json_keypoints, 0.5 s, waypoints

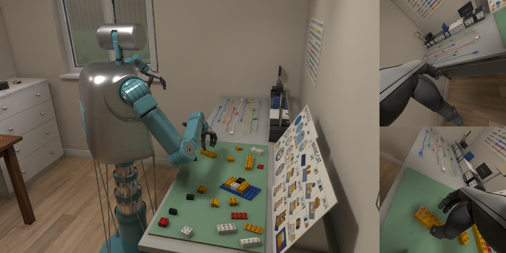R 449 -86 65, 0 0 -100, 94 35 -1, 45, tips 15 17 124, 24 77 125, 6 77 125. L 350 446 276, 0 0 -100, -100 0 0, 96, tips 15 12 123, 21 -106 124, 4 -106 125. Base. Camera -228 -1336 781, 38 84 -39, 90 -43 -3
{"right": {"points": [449.1, -85.4, 184.5, 418.0, -97.0, 64.7, 479.1, -74.2, 64.4], "thumb": [15.0, 16.6, 124.2], "index": [24.2, 76.9, 125.1], "middle": [6.3, 76.8, 124.9]}, "left": {"points": [349.8, 446.2, 396.4, 291.7, 446.2, 276.4, 407.7, 446.1, 276.4], "thumb": [15.1, 12.0, 123.1], "index": [21.2, -105.6, 124.2], "middle": [4.1, -106.2, 125.3]}, "base": [0.0, 0.0, 0.000]}

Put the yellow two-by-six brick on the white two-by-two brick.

{"right": {"points": [449.2, -86.0, 157.4, 418.0, -97.5, 37.5, 479.6, -74.5, 37.4], "thumb": [15.0, 18.0, 124.2], "index": [24.2, 75.9, 125.0], "middle": [6.3, 76.2, 124.9]}, "left": {"points": [349.7, 446.2, 396.4, 291.6, 446.1, 276.4, 407.6, 446.0, 276.3]}, "base": [0.0, -0.2, 0.000]}
